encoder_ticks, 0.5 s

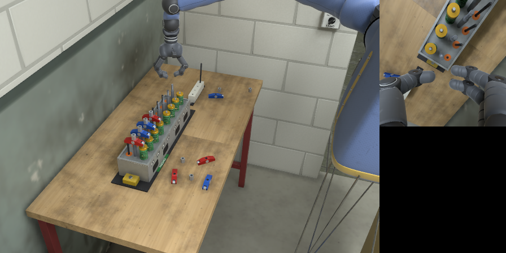R joints 96 37 -114 69 -71 14 92, 937 -375 224, 1 5 -100, 85 53 4, 28, tips 0 -26 158, 15 25 160, -15 24 160. Torso joints 910. Base. Camera 251 1156 1162, 29 -75 -60, -93 -36 0
3145,2464,753,2836,1244,2203,3094,28,0,-26,158,15,25,160,-15,24,160,910,0,0,2048

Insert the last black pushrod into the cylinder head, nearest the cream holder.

3145,2530,727,2802,1245,2208,2995,28,0,-26,158,15,25,160,-15,24,160,917,0,0,2048
